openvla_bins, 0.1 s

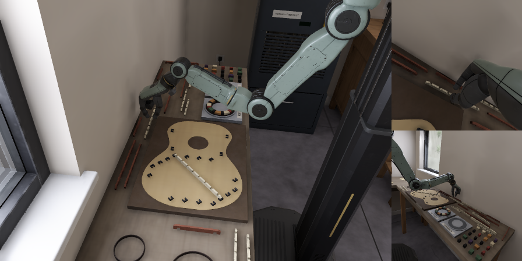R -193 -67 1365, -5 80 60, -98 -14 11, 3, tips 19 40 148, 21 72 151, 8 52 90, -13 48 80. Base. Camera 865, 5 -79 -61

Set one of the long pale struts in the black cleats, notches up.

126 130 134 128 130 129 7 128 128 128 128 128 128 128 128 128 128 128 128 128 128 128
